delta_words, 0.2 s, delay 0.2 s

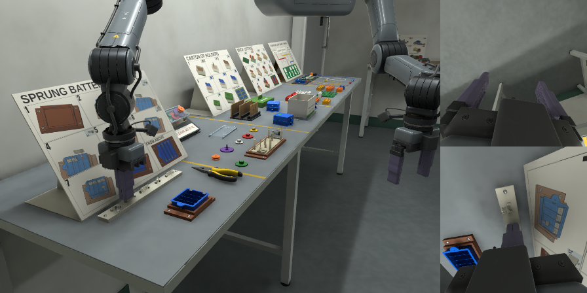R -220 368 704, 0 100 0, -88 0 47, 0. L 471 362 783, 0 100 0, -92 0 -40, 94. Base. Camera 400, 0 34 94, 100 1 0

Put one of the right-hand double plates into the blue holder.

R right 15 up 19 near 3 tipaway 1 L right 0 B500500500
